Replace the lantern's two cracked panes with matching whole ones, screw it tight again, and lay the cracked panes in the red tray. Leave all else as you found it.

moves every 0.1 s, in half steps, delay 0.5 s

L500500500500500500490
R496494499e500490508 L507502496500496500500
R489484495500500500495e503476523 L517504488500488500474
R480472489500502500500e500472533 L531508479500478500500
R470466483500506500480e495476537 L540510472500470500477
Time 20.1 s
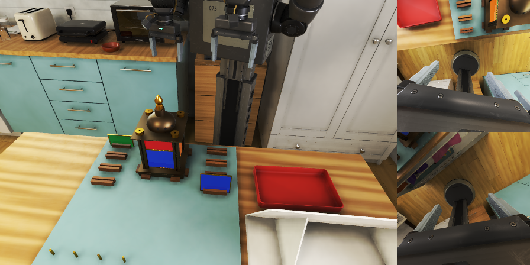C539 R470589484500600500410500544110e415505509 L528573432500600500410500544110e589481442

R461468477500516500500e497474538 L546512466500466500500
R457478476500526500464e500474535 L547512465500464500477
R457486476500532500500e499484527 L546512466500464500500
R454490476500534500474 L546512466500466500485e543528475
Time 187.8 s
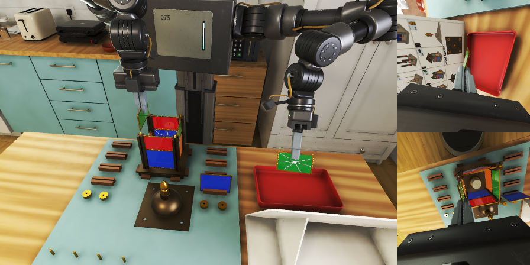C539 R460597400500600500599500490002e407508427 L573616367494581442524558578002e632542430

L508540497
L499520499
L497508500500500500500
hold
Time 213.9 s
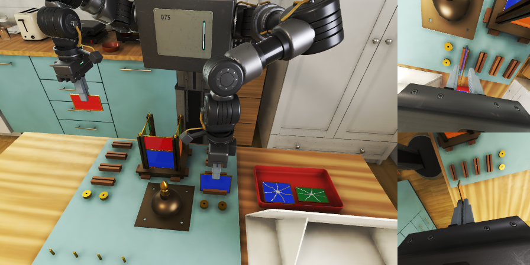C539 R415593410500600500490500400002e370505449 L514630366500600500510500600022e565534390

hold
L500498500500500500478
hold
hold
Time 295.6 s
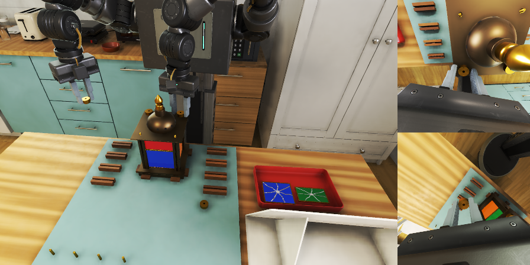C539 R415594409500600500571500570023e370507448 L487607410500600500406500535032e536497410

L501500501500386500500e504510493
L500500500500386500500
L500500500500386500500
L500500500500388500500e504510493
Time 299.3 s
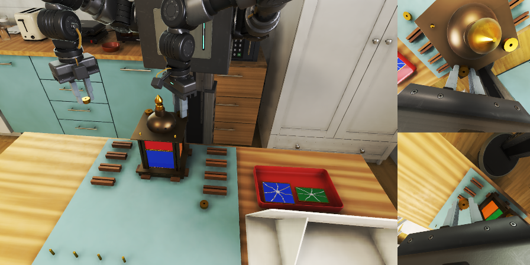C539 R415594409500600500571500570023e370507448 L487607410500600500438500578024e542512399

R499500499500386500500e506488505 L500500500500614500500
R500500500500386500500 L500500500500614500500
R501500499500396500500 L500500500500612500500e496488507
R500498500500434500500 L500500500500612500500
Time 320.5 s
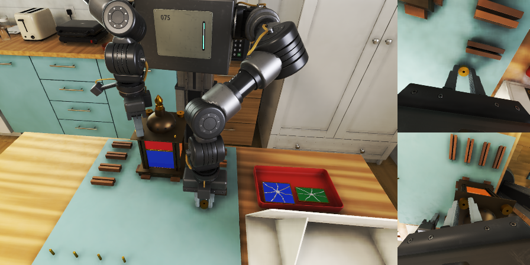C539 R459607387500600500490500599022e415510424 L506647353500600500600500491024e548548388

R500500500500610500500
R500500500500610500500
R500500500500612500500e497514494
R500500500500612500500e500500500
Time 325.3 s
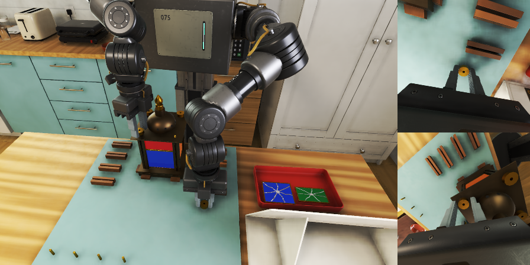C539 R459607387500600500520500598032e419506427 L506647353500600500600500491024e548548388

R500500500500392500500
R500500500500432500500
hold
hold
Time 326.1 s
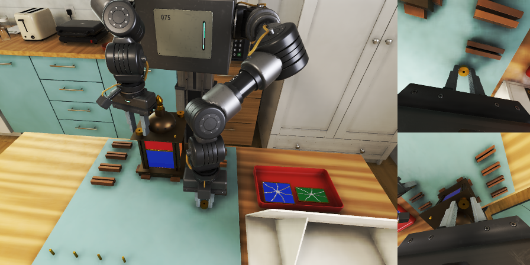C539 R459607387500600500406500533032e422502429 L506647353500600500600500491024e548548388

hold
hold
R500500500500546500500 L500484500
R500500500500592500500 L500464500
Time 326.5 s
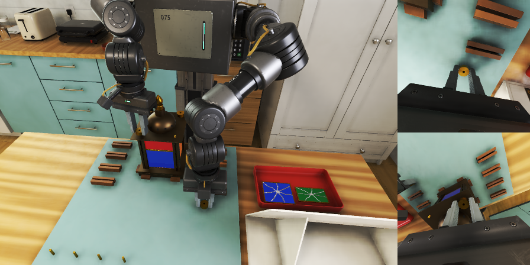C539 R459607387500600500406500533023e422502429 L506647353500600500600500491024e548548388

R500500500500612500500 L500436500
R500500500500614500500 L501418501e510438510
R500500500500614500500 L506404508
R500500500500614500500 L512402517500498500500
R500500500500612500500 L518418525500486500500
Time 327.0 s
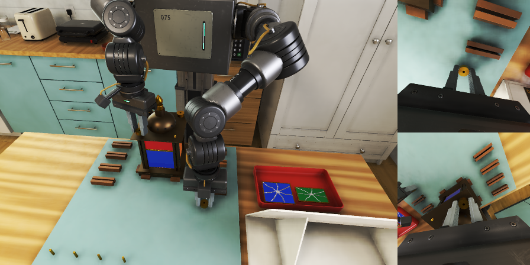C539 R459607387500600500421500561023e421504428 L506644353500600500600500491024e549545388

R500500500500614500500 L522434532503474500500
R500500500500614500500 L525448537503468500500
R500500500500612500500e488518492 L530454542500464500500
R500500500500612500500 L533458547500462500500
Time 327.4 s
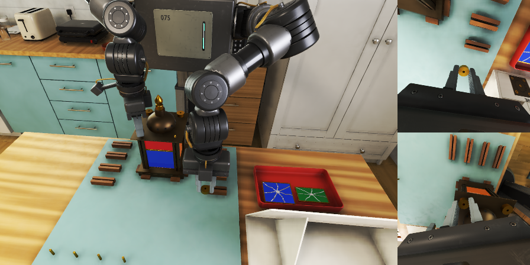C539 R459607387500600500490500599023e417508425 L507625355500600499600500491024e553532390

R500500500500614500500 L535460550501462499500e551470518
R500500500499614501500 L537462551501464499500e546460524
R500500500499614501500 L536462553503462500500e548458528
R500500500497612500500e491516495 L536462553501462501500e549466527
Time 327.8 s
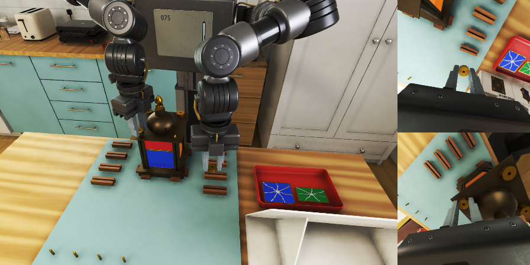C539 R459607387500600500573500568023e413513423 L513612364500600499599500517024e563525393

R500500500499614499500e496504499 L538462553500462500500e548464531
R500500500500612500500 L537462551501464499500e542458534
R500500500500612500500e501498501 L535464550503464500500e539464534
R500500500500614500500 L530468542503470500500
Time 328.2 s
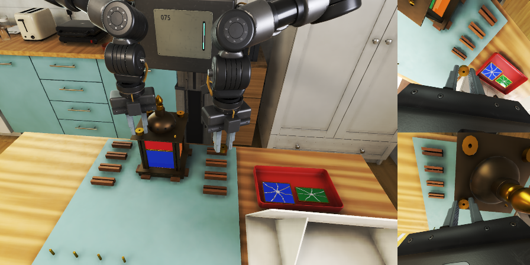C539 R459607387500600500600500503023e411518421 L520605373500600499592500539024e574517398

R500500500500614500500e503494503 L524476533501476499500
R500500500500612500500 L512488517
R500500500500612500500e501496501 L503496506500496500500
R500500500500612500500e500500500
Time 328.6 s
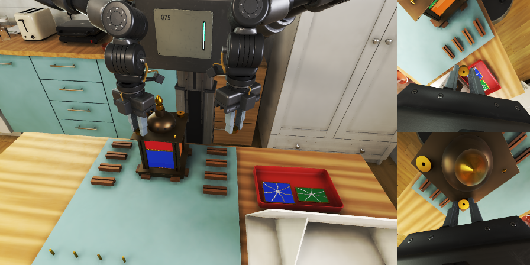C539 R459607387500600500571500429023e410519421 L528597383500600499578501562024e583509405

R500500500500612500500e499502499
R500500500500614500500e499498501
R500500500500614500500
R500500500500614500500e501498501
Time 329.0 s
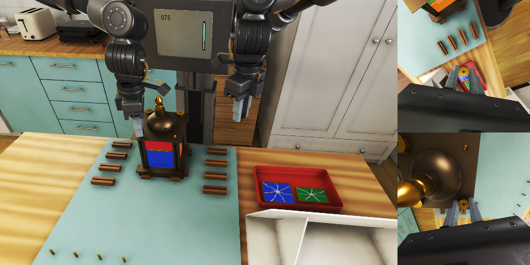C539 R459607387500600500496500400023e411519421 L531594388500600500571500570024e587508407

R500500500500608500515
R500500500500566500509
R500500500500526500500
hold
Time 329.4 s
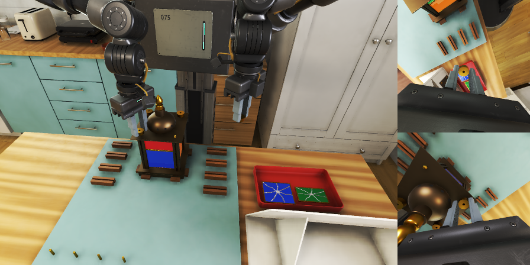C539 R459607387500600500425500434023e411519420 L531594388500600500571500570024e587508407

R499500501500492500500
R499500501500454500500e504482507
R500500500500412500500
R500500500500390500500
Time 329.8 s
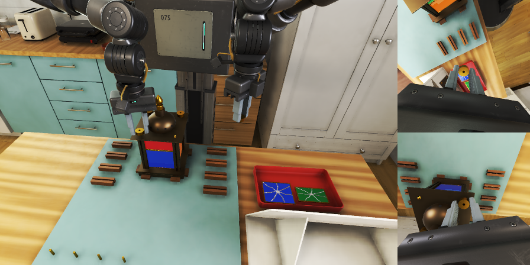C539 R459607387500600500402500480032e410520420 L531594388500600500571500570024e587508407

R501500501500386500500
R500498500500386500500e512474511
R500500500500388500500
R499500501500386500500
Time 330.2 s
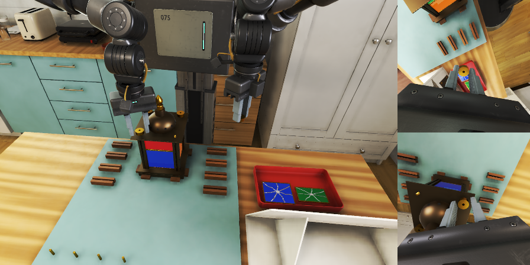C539 R459607387500600500413500451032e411517421 L531594388500600500571500570024e587508407

R501500501500386500500e514476511
R500498500500384500500
R500498500500386500500
R500498500501386499500e516476512
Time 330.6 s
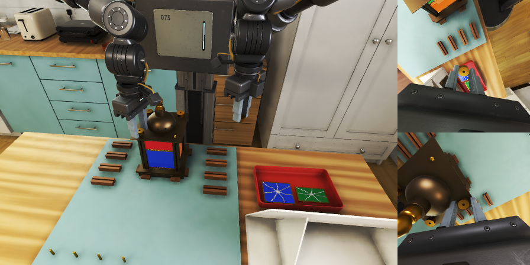C539 R459607387499600500477500403032e414513423 L531594388500600500571500570024e587508407

R499500501500386500500e512484508
R499500501500386500500
R500500500500388500500e500500500
R500500500500386500500
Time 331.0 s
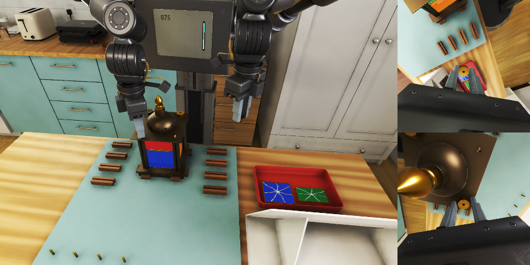C539 R459607387500600500556500417032e417508425 L531594388500600500571500570024e587508407

R500500500500386500500e496504499
R500500500500386500500
R500498500500386500500e496502499
R499498501500388500500
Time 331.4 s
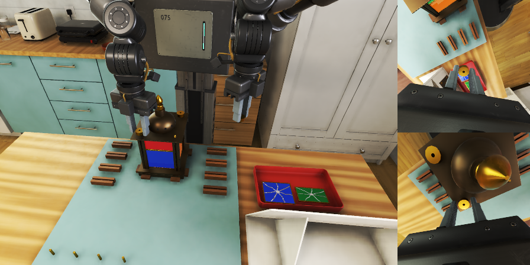C539 R459607387500600500600500495032e419506426 L531594388500600500571500570024e587508407

R500500500500388500500e497502500
R500500500500386500500
R500500500500386500500e499502499
R499498501501386501500e496504496
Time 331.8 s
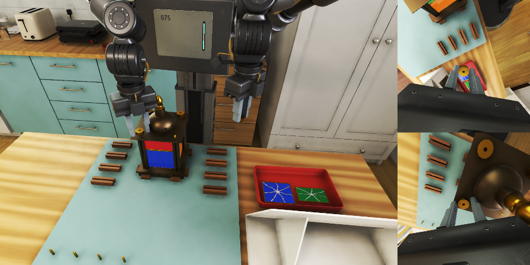C539 R459607387500600500578501563032e419506426 L531594388500600500571500570024e587508407

R500500500501386501500
R500500500500386500500e501500501
R500500500500388500500
R500500500501386499500
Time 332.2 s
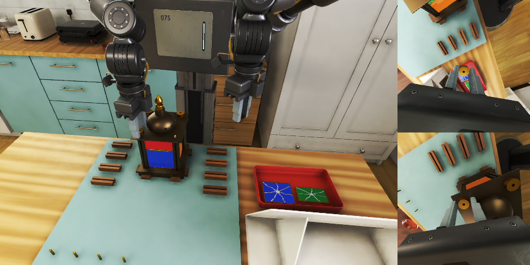C539 R459607387500600500508501600032e419505427 L531594388500600500571500570024e587508407

R500498500500394500500
R499500501500432500500
R499500501500472500500
hold
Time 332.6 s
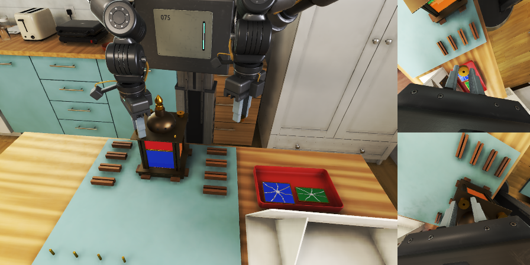C539 R459607387500600500432500574032e419505427 L531594388500600500571500570024e587508407

R500500500500500500482
hold
hold
hold
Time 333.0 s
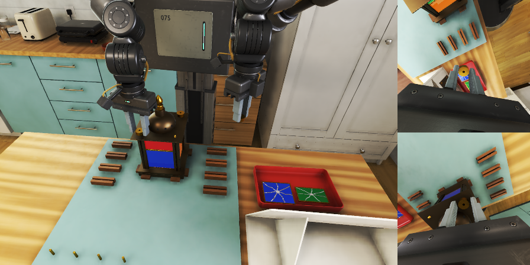C539 R459607387500600500405500531032e421503428 L531594388500600500571500570024e587508407

hold
hold
hold
hold
R500500500500546500500 L499498501500456500500
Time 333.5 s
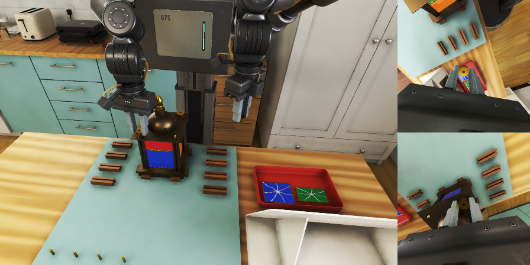C539 R459607387500600500405500531024e421503428 L531594388500600500571500570024e587508407

R500500500500592500500 L499498501500410500500
R500500500500612500500 L500500500500392500500e499500499
R500500500500614500500 L500500500500390500500e495484506
R500500500500616500500 L500500500500390500500
R500500500500614500500 L499500501501392501500e500500500
R500500500500614500500 L500500500501390501500
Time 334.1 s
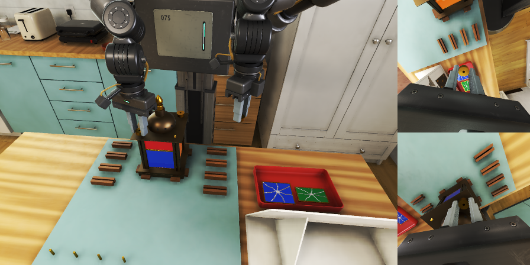C539 R459607387500600500419500559024e420505427 L531594388500600500546500589024e587509407

R500500500500614500500 L501498501500390500500
R500500500499614499500 L501500501500388500500e501506499
R500500500499614499500 L500500500500396500500
R500500500500612500500 L499498499500434500500
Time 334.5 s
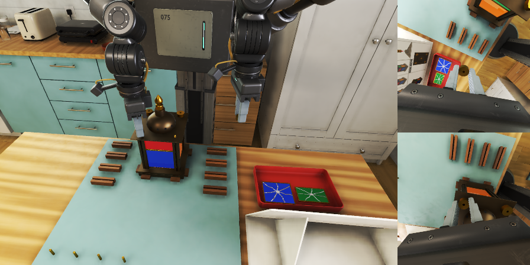C539 R459607387499600500489500599024e416509424 L531594388500600500470500595024e587507407

R500500500500612500500
R500500500500614500500
R500500500499616501500e494514495
R500500500499614501500e500500500 L499500501500500500500
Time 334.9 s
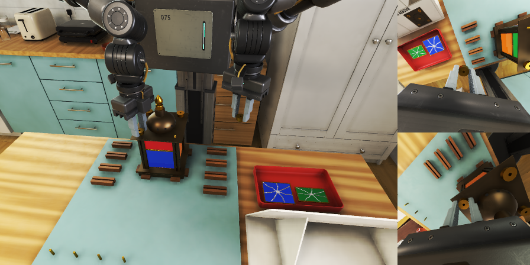C539 R459607387500600500565500576024e412515422 L531594388500600500411500546024e587509407

R499500499500612500500e501498501
R499500499500614500500e503494503
R499500499500614500500
R499500499499614501500e503498500
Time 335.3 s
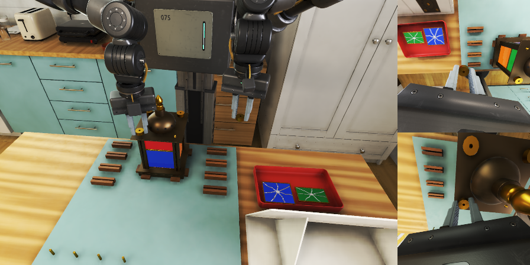C539 R459607387500600500600500503024e410519421 L531594388500600500407500536024e587509407

R499500499499616501500e503498500 L500500500
R499500499499614501500e503492503
R499500499500614500500
R499500499500614500500e499498501
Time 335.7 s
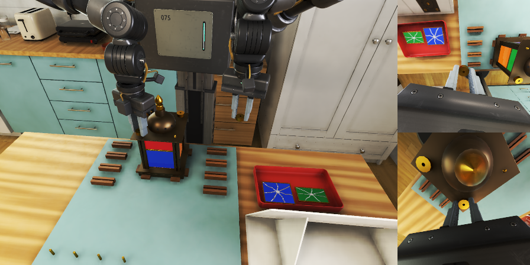C539 R459607387500600500571500430024e410519421 L531594388500600500407500536024e587509407

R497500500500614500500e501496501
R499500501500614500500e500500500
R499500501500614500500e500500500
R499500501500612500500
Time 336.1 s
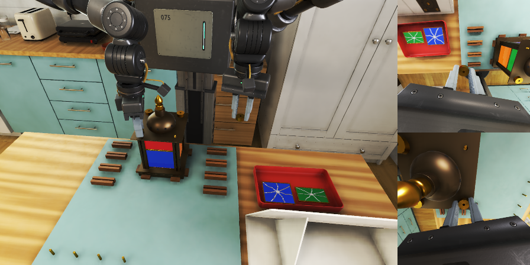C539 R459607387500600500496500400024e410519421 L531594388500600500407500536024e588509407

R499500501500606500514
R499500501500568500508e497508497
R500500500500528500500
hold
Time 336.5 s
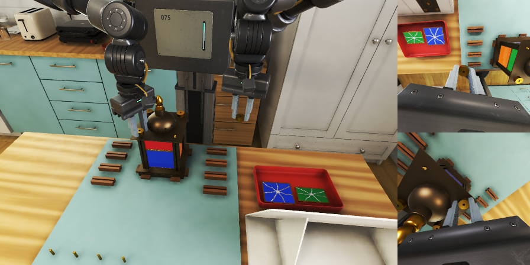C539 R459607387500600500424500435024e410519421 L531594388500600500407500536024e588509407

R503500500500492500500
R501500501500456500500
R499500501500418500500
R499500501500400500500
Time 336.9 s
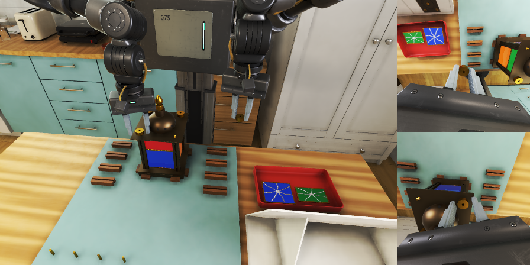C539 R459607387500600500402500481032e410521420 L530594388500600500407500536024e588509407

R500498500500394500500e512476508
R500498500500396500500
R500500500500396500500
R500500500500396500500
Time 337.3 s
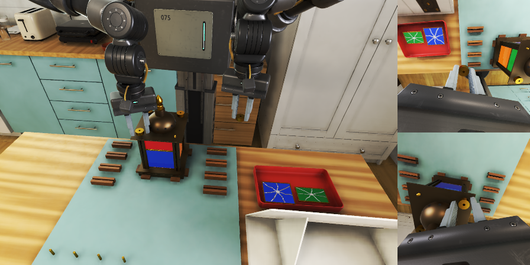C539 R459607387500600500411500453032e410519420 L531594388500600500407500536024e588509407

R499500501500394500500e514474511
R499498501500394500500
R501498501500394500500
R501498501500396500500
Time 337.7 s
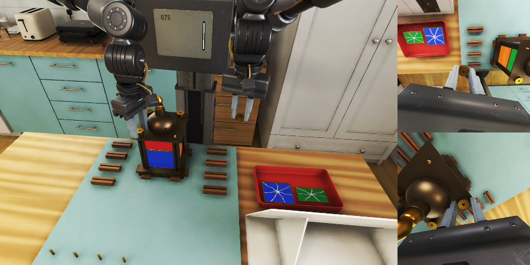C539 R459607387500600500477500403032e412515422 L531594388500600500407500536024e588509407

R500500500500396500500e514478511
R499500499500394500500
R500500500500396500500
R499500501500396500500e504492504
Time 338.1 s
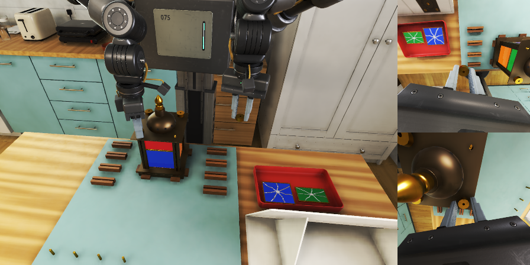C539 R459607387500600500543500410032e415510424 L531594388500600500407500536024e588509407

R499500501500394500500
R500500500500396500500e497502500
R500498500500396500500
R500500500501396499500e496502499
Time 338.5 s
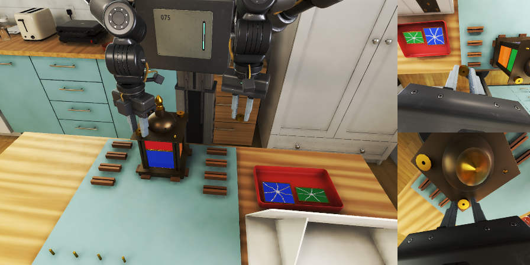C539 R459607387500600500593500464032e418506426 L531594388500600500407500536024e588509407

R500500500500396500500e499500499
R500500500500394500500e496502499
R499500501500402500500
R500500500500438500500
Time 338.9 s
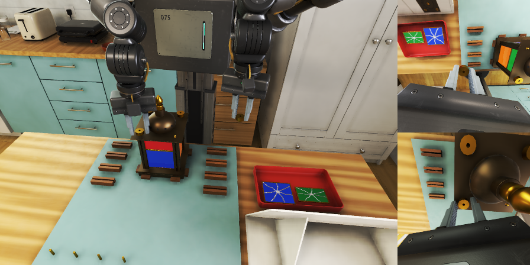C539 R459607387500600500592500538032e419506426 L531594388500600500407500536024e588509407

R500498500500476500500
hold
R500500500500500500483
hold
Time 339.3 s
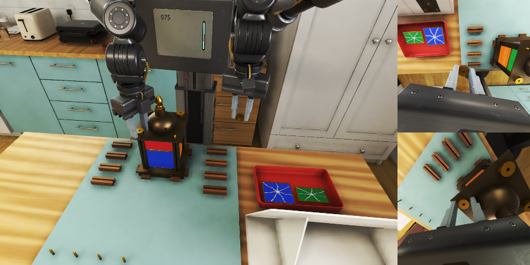C539 R459607387500600500537500593032e419506426 L531594388500600500407500536024e588509407

hold
hold
hold
hold
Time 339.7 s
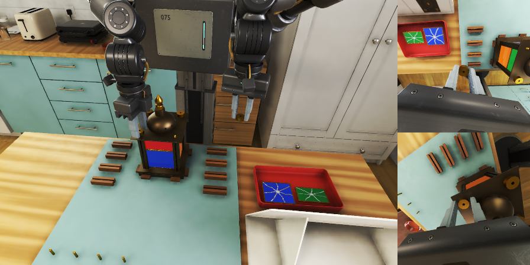C539 R459607387500600500532500595032e419505427 L531594388500600500407500536024e588509407

R500500500500546500500
R500500500500590500500
R500500500500606500500
R500500500500608500500
R500500500500610500500
R500500500500610500500e486518492
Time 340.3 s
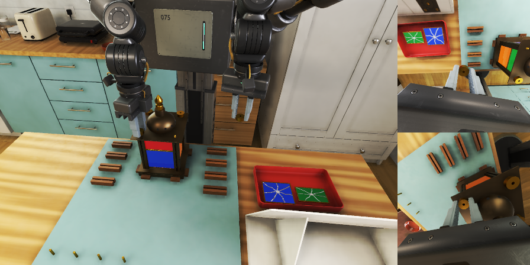C539 R459607387500600500535500594023e419506426 L531594388500600500407500536024e588509407

R500500500500608500500
R500500500499606501500
R500500500499582501500
R500500500500556500500
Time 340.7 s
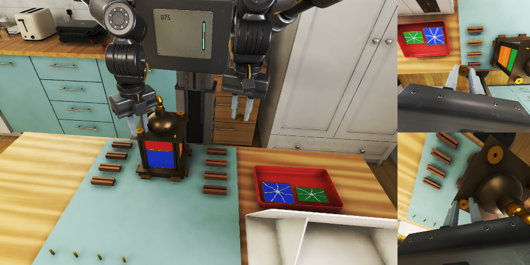C539 R459607387500600500590500543023e415511424 L531594388500600500407500536024e588509407

R500500500500544500500
R500498500500540500500
R500498500500540500500
R500498500500540500500
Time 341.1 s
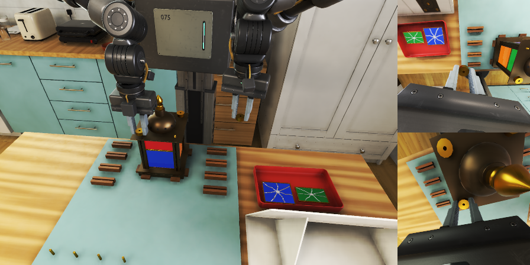C539 R459607387500600500595500469023e413515422 L531594388500600500407500536024e588509407

R500500500500540500500e497502500
R500500500500540500500
R500500500500540500500
R500500500500540500500
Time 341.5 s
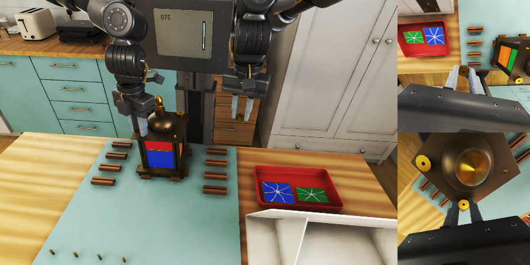C539 R459607387500600500578500437023e411517421 L531594388500600500407500536024e588509407

R500500500500540500500
R500500500500540500500
R500500500500540500500e500500500
R500500500500540500500e506486505
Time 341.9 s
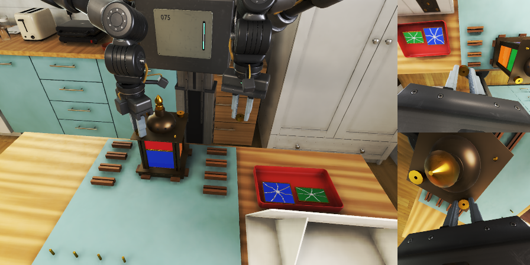C539 R459607387500600500559500419023e411518421 L531594388500600500407500536024e588509407

R500500500499540501500
R500500500499540501500
R500498500500540500500
R500498500499538499500
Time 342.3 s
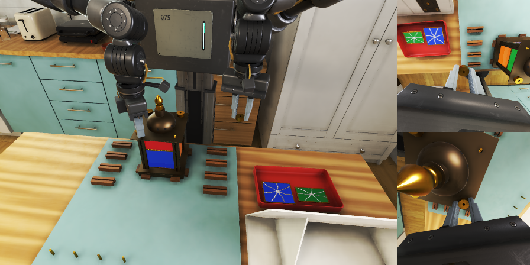C539 R459607387500600500534500406023e410520420 L531594388500600500407500536024e588509407

R500498500499540499500e496498502
R500498500500540500500e503486506
R500500500500540500500
R500500500500540500500
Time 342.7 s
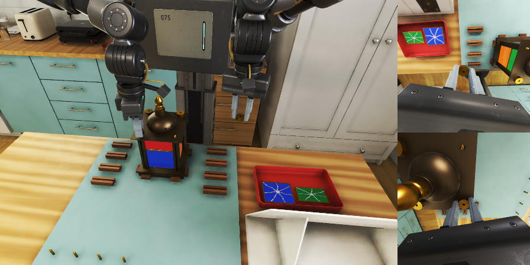C539 R459607387499600500501500400023e411519420 L531594388500600500407500536024e588509407

R500500500500540500500
R500500500500540500500
R500500500500540500500e500500500
R500500500500540500500e503492503
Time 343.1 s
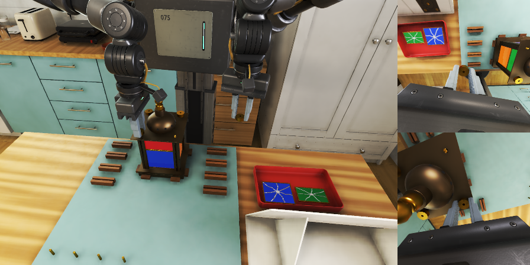C539 R459607387500600500472500404023e411518421 L531594388500600500407500536024e588509407

R500500500500540500500e504488504
R500500500500540500500
R500500500500540500500
R500498500500540500500
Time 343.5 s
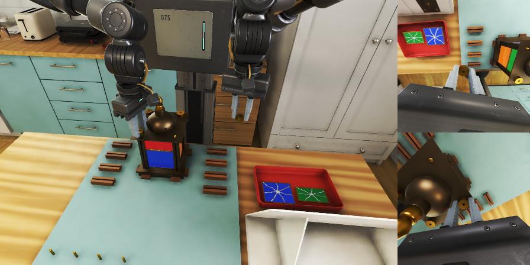C539 R459607387500600500449500414023e410520420 L531594388500600500407500536024e588509407

R500498500500540500500
R500498500500540500500
R500500500500540500500e500502500
R500500500500540500500e503492503
